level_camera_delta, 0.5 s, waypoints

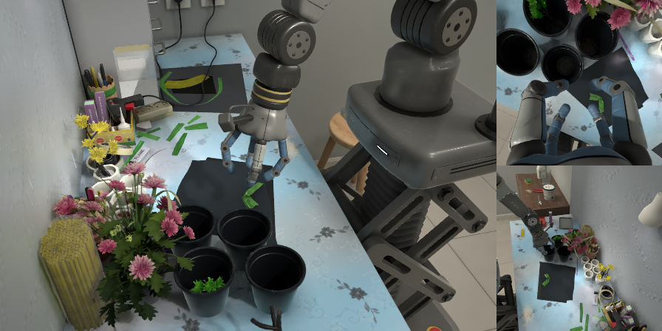R 2 470 597, -23 96 -13, -1 14 99, 45, tips 0 -29 123, 29 0 123, 0 29 123, -29 0 123. Camera 628, 0 61 79, 100 0 0

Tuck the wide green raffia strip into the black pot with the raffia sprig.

R499500512499509499501i500500500r500500500
